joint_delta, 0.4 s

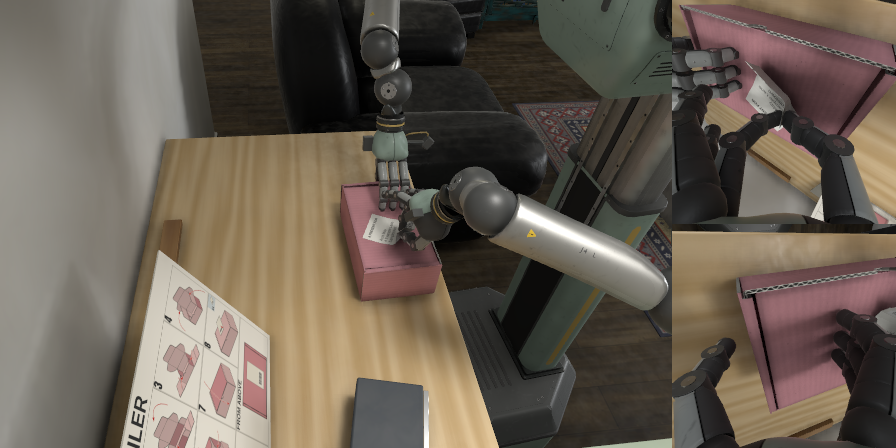R joints 64 45 -106 116 -46 -25 60, 369 -104 86, 5 31 -95, 5 95 31, 103, tips 0 -61 145, 23 59 147, 0 60 147, -23 60 147. L joints 6 34 -30 120 -70 -42 31, 383 60 132, 22 -49 -84, 0 87 -50, 0, tips 0 5 144, 23 -77 145, 0 -6 146, -23 -78 145. Torso joints 873. Base. Camera 683 700 852, -17 -68 -72, -98 21 3

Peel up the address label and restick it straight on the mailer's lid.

R502465492475459485536485t500500500i500491501m500491502r500487502 L605513434441435577709500t500479487i500499500m500531478r500499500 B500500500
